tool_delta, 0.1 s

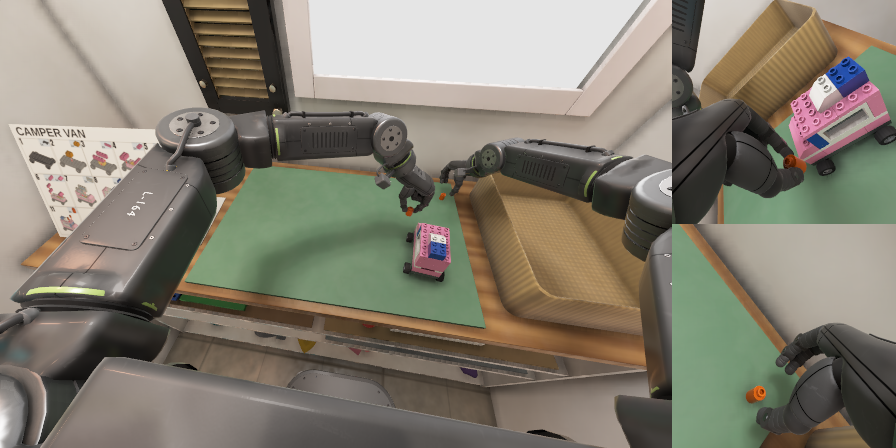R 348 472 525, 0 100 0, -11 0 99, 44, tips 13 11 104, 20 67 105, 6 68 105, -8 34 56, -18 33 50. L 179 396 361, 0 100 1, -99 0 13, 5, tips 13 -26 104, 13 -49 105, 5 -38 53, -9 -35 48, -18 -34 43. Base. Head 8 51. Camera 538, 0 78 62, 100 0 0

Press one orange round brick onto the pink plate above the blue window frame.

R500500500500500500499t500499500i500501500m500500500l500500500 L520466499500500515495t502487496i502512496m500500500r500500500l500500500 B500500500 E499500
